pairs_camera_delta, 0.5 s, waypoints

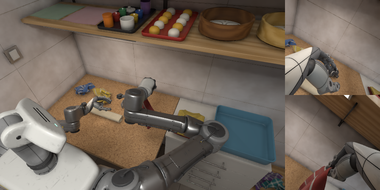R 35 -20 918, 24 32 92, 33 -91 23, 0, tips 17 40 135, 26 50 134, 4 48 134, -11 47 60. L -210 63 1097, 89 22 39, 15 68 -72, 45, tips 14 -20 134, 26 -81 135, 7 -81 135, -11 -43 71. Base. Camera 1806, -5 -72 -69

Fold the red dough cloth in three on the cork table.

R: position x=+0 y=+1 z=+0 thumb thumb_x=+3 thumb_y=+19 thumb_z=-7 index index_x=-3 index_y=-7 index_z=-3 middle middle_x=+1 middle_y=-6 middle_z=-3 ring ring_x=+0 ring_y=-1 ring_z=+0 | L: position x=+1 y=+0 z=+0 grip=-1 thumb thumb_x=+0 thumb_y=+0 thumb_z=+0 ring ring_x=+0 ring_y=+0 ring_z=+0 | base forward=+0 left=+0 turn_left=+0.0
